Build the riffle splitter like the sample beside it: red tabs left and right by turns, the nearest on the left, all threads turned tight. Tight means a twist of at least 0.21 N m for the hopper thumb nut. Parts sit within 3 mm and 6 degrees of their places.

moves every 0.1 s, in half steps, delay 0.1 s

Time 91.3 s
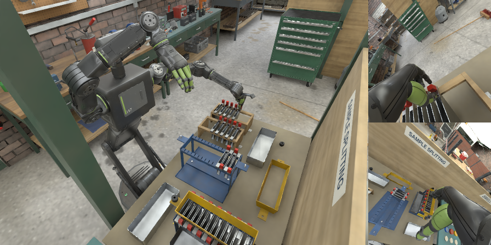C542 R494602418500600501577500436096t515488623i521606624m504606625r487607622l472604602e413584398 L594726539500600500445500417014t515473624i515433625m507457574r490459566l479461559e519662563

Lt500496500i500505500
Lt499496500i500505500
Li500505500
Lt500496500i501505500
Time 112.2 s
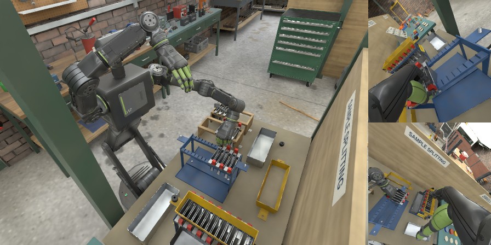C542 R494602418500600501577500436096t515488623i521606624m504606625r487607622l472604602e413584399 L544707434502600498559501581003t516467624i516443626m506455562r490457556l478459551e528673517

Lt500497499i500503499
Lt500501500i500499500
Lt500503500i500497500
L496492501t501505500i500495500
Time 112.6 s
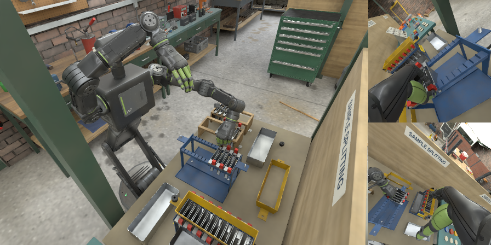C542 R494602418500600501577500436096t515488623i521606624m504606625r487607622l472604602e413584399 L544707434502600498559501581004t516468625i516441626m506455562r490457556l478459551e528673517

L496470501t500508499i499490499m500501505r500502504l500500503
L498444502500496500500t499505500i499492500m500501504r500501504l500501503
L503436518500482500500t499502500i499496500m500501508r500502507l501502506
L511442539500468500500m500500504l500501504
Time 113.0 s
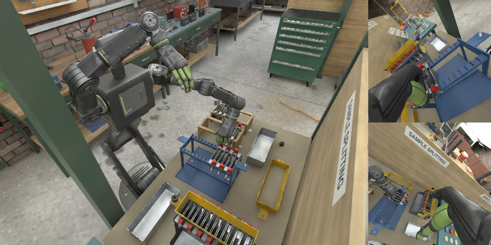C542 R494602418500600501577500436096t515488623i521606624m504606625r487607622l472604602e413584399 L544701434502600498558501581015t516474624i516433625m506456566r490459559l478459553e529671517

L519466557500456500500m500500503r500500504l500500503
L523490567500446500500m500500502r500500502l500500502
L523502569500442502500m500500502r500500502
L523500567500444502500m500500502
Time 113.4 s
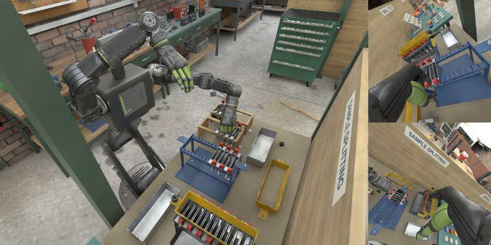C542 R494602419500600501577500436096t515488623i521606624m504606625r487607622l472604602e413584399 L549694445502600498529501596015t516474624i515432626m506457570r490459564l478460557e528668533

L522500565500444500500m500500502r500500502l501500501
L523500567500442500500m500500502e478476577
L523502567500442502500m500500502e475472574
L523502569500444502500m500499502l500501501
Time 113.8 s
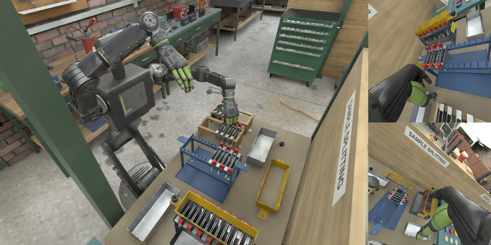C542 R494602418500600501577500436096t515488623i521606624m504606625r487607622l472604602e413584399 L554694460502600499486501599014t516474624i515432626m506457572r490459566l479460559e524665552

L525502569500444500500
L525500567500444500500
L523500567500444500500
L523502567500442500500
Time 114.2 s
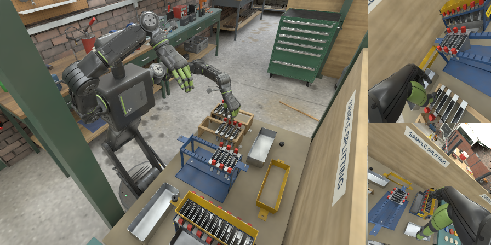C542 R494602419500600501577500436096t515488623i521606624m504606625r487607622l472604602e413584399 L560695476501600499446502584015t516474624i515432626m506457574r490459566l478461560e518659565

L523502567500442502500
L523502567500444502500
L523504569502444500500
L525504569502442500500
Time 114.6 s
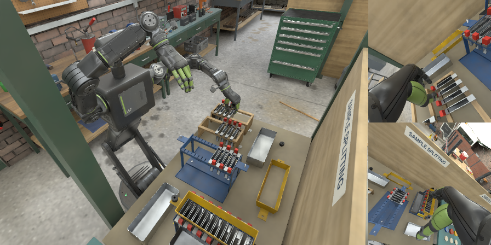C542 R494602418500600501577500436096t515488623i521606624m504606625r487607622l472604602e413584398 L566696490501600499415501553015t516474624i515432626m506456574r490459566l478461560e512653573

L525504567500442500500
L523504567500442500500
L523504569500442500500
L523504569500444500500
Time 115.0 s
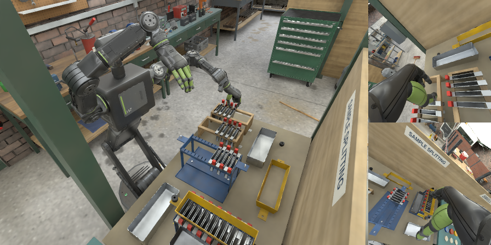C542 R494602418500600501577500436096t515488623i521606624m504606625r487607622l472604602e413584398 L572697506501600499401501512015t516474624i515432626m506456574r490459566l478461560e509650577

L523504567502444500500
L525504567502442500500
L525506567500444500500
L523506567500444500500
